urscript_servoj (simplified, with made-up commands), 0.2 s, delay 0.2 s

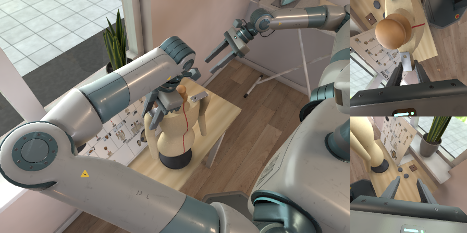R joints 122 84 -124 126 -79 45 -14, 527 -329 273, 41 53 -74, 79 -62 0, 59. L joints 110 24 -89 121 -80 102 -13, 495 95 352, 20 21 -96, -93 34 -13, 39. Torso joints 685. Base. Camera 194 383 948, 34 -48 -81, -79 -62 4
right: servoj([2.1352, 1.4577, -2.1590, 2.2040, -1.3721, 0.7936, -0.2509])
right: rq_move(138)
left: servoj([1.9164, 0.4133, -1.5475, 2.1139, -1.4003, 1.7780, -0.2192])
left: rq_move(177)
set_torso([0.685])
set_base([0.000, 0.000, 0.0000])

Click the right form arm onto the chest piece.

right: servoj([2.1360, 1.4573, -2.1586, 2.2043, -1.3727, 0.7942, -0.2499])
left: servoj([1.9416, 0.4152, -1.6092, 2.1258, -1.4036, 1.7244, -0.2195])
left: rq_move(196)
